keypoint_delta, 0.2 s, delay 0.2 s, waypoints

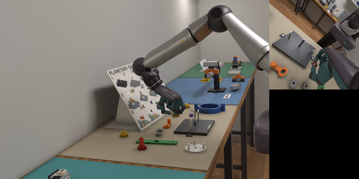R 124 389 1326, -1 100 1, 94 2 -33, 8, tips 17 31 106, 18 64 107, 6 45 62, -10 43 56, -22 42 51. Camera 467, -2 20 98, 100 8 0

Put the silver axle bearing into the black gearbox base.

R588480551512500496496500500t500506498i501495498m500500500r500500500l500500500
